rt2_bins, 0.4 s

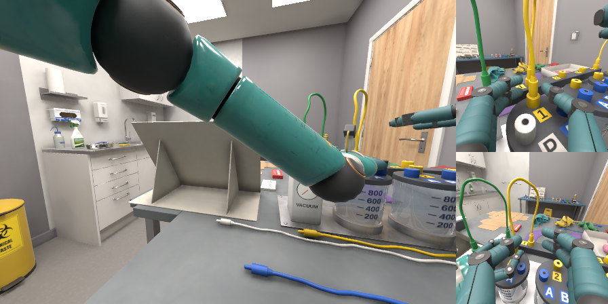R 606 -268 257, 96 24 -16, 26 -96 10, 32, tips 0 -25 145, 12 24 146, -12 24 147. L 662 -202 167, 86 -52 0, -52 -85 -4, 29, tips 0 24 146, 12 -23 146, -12 -23 147. Base. Camera 199 22 240, 96 24 -14, 24 -97 0

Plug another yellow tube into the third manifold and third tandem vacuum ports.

0 128 131 127 132 132 126 191 128 128 128 128 128 128 128 128 128 126 129 129 128 128 128 191 128 126 128 128 131 127 128 131 128 128 128 128
